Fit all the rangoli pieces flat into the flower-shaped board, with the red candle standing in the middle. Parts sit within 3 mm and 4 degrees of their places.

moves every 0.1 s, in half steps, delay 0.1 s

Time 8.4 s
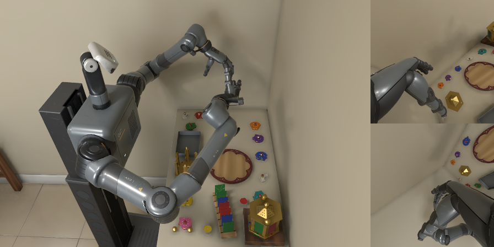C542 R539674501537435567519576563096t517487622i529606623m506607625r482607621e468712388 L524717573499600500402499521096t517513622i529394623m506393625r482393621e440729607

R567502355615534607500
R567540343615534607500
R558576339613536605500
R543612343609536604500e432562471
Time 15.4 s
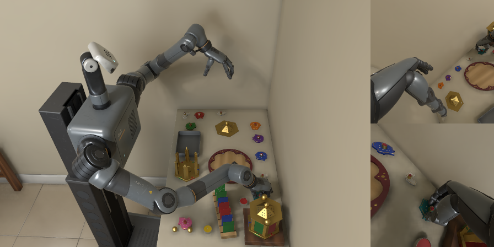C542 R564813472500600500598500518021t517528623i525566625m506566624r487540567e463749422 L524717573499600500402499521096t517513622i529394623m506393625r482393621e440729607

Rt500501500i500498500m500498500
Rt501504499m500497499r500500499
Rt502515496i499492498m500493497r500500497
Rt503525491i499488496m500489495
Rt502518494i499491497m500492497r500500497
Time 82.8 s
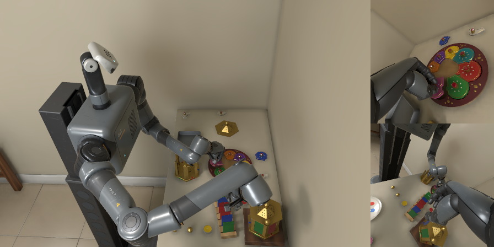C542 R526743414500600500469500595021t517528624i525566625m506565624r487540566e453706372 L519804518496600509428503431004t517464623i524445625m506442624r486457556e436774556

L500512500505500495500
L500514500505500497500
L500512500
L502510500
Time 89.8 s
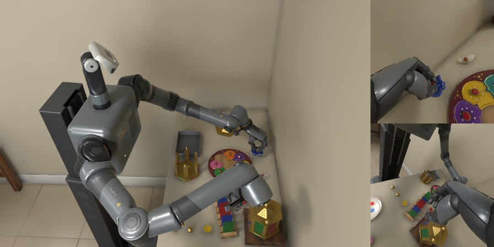C542 R526743414500600500469500595021t517528624i525566625m506565624r487540566e453706372 L561799531501600495401502511005t517462622i525441624m506441624r487459557e456758579

L377494495494448499500e396536502
L377500495494446499500
L379506495496448499500
L389514495496452497500
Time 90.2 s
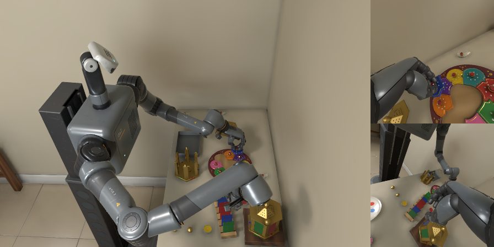C542 R526743414500600500469500595021t517528624i525566625m506565624r487540566e453706372 L539798530505600492403503477005t517462622i525441624m506441624r486457556e433766577

L420528496498466498500
L456538497500482500500e459506490
L482530499
L496514501500498502500
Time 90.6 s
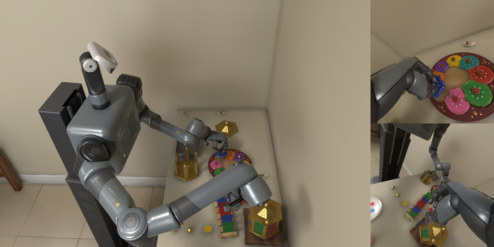C542 R526743414500600500469500595021t517528624i525566625m506565624r487540566e453706372 L524804530509599492410504456005t517462622i525441624m506441624r486457556e423768574

hold
hold
L498506498502502498500
L498514498505502497500
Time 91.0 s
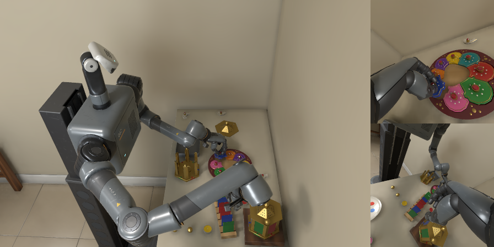C542 R526743414500600500469500595021t517528624i525566625m506565624r487540566e453706372 L524805530509599492410504457005t517462622i525441624m506441624r486457556e422768574

L498516498503502496500
L500512500
L500508500
L500506500
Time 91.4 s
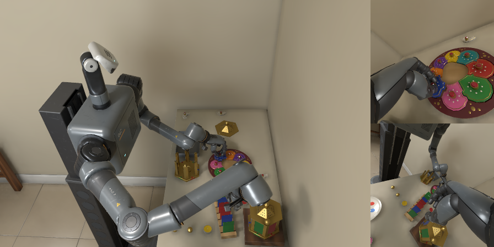C542 R526743414500600500469500595021t517528624i525566625m506565624r487540566e453706372 L524808530510599493410506457005t517462622i525441624m506441624r486457556e421768574

L500506500
L500504500
L500504500
L498502502502502500500
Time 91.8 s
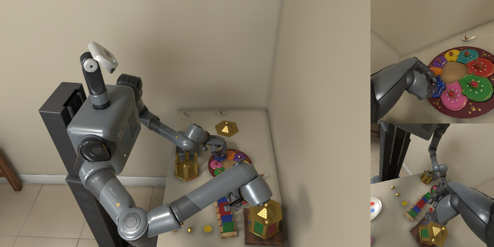C542 R526743414500600500469500595021t517528624i525566625m506565624r487540566e453706372 L524809530510599493410506457005t517462622i525441624m506441624r486457556e421768574

L500502500506502503500
L502504498509500507500
L503504496511500510500
L502504498509500507500
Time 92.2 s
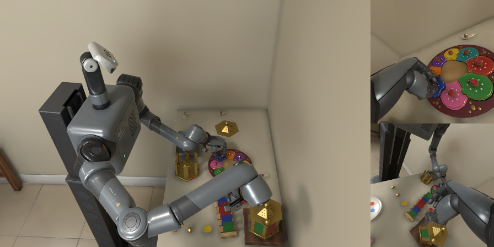C542 R526743414500600500469500595021t517528624i525566625m506565624r487540566e453706372 L524810530507600498409505458005t517462622i525441624m506441624r486457556e425768573

L500502500505500505500
L500500500
hold
hold
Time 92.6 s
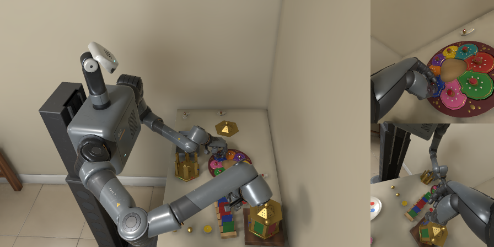C542 R526743414500600500469500595021t517528624i525566625m506565624r487540566e453706372 L524810529504600502409504459005t517462622i525441624m506441624r486457556e426769572

L500502500
L500504500t501484494i499509497m500509496
L500502500500502500500t500494498i500503499m500503499
Lt500501500i500499500m500499500
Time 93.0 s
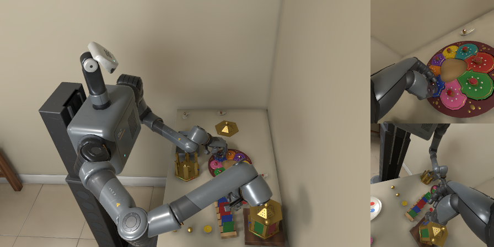C542 R526743414500600500469500595021t517528624i525566625m506565624r487540566e453706372 L524810529504600502409504459006t517462622i525441624m506441624r486457556e426769572

Lt500501500i500499500m500499500
Lt500502500i500498500m500498500
Lt500502500i500498500m500498500
Lt500504500i500497500m500497500
hold
Lt500504501i500499500
